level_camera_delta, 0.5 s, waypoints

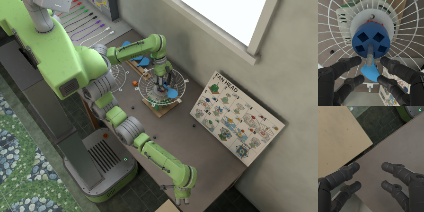R 96 1251 328, 0 100 1, -12 -1 99, 36, tips 19 -26 147, 18 26 146, -18 26 147, -18 -26 147. L 44 1165 860, 22 92 -32, 76 4 65, 30, tips 19 23 146, 18 -24 146, -18 -19 147, -18 19 147. Base. Camera 1350, 0 84 54, 100 0 0

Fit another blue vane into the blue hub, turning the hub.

R500500500500500500501t500500500i500500500m500500500r500501500 L490446517501491503495t500498500i500504500m500500500r500500500 B500500500
